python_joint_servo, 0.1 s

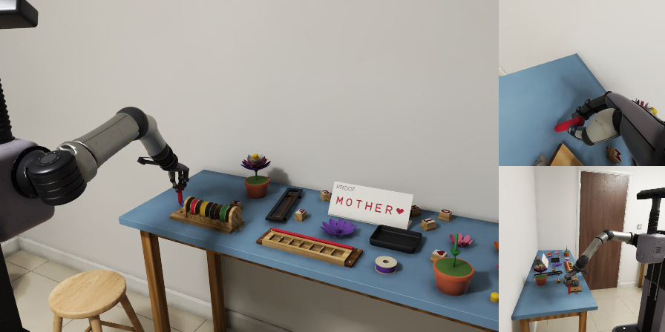R joints 104 -5 27 57 105 27 -112, 660 13 74, 0 1 -100, 100 0 0, 9, tips 13 27 104, 20 49 106, 5 49 106, -9 36 48. Torso joints 791. Base. Camera -546 -1046 740, 79 50 -35, 52 -85 -5
arm.servo_j([1.824, -0.093, 0.464, 1.002, 1.825, 0.474, -1.958])
arm.gripper.move(0.009)
arm.move_thumb(0.013, 0.027, 0.104)
arm.move_index(0.020, 0.049, 0.106)
arm.move_middle(0.005, 0.049, 0.106)
arm.move_ring(-0.009, 0.036, 0.048)
torso.move(0.791)
base.move(0.000, 0.000, 0.000)

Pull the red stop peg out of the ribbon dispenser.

arm.servo_j([1.818, -0.102, 0.449, 1.002, 1.812, 0.466, -1.936])
arm.gripper.move(0.000)
arm.move_thumb(0.014, 0.036, 0.102)
arm.move_index(0.019, 0.043, 0.104)
arm.move_middle(0.005, 0.046, 0.104)
arm.move_ring(-0.009, 0.036, 0.047)
